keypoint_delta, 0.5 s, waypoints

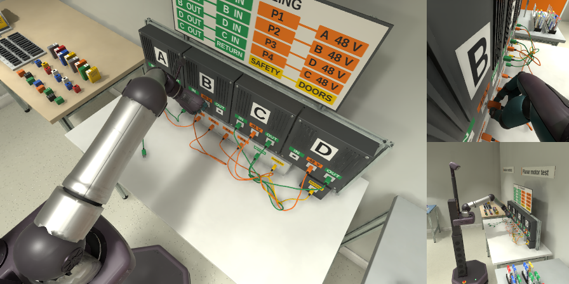R -21 788 719, 34 85 41, 77 0 -64, 2, tips 16 35 124, 16 58 125, 7 45 63, -10 43 56, -22 41 51. Base. Camera 1760, 2 83 56, 100 -3 0

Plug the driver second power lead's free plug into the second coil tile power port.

R506501514504499497497499503t504527488i506471485m500500500r500500500l500500500 B500500500
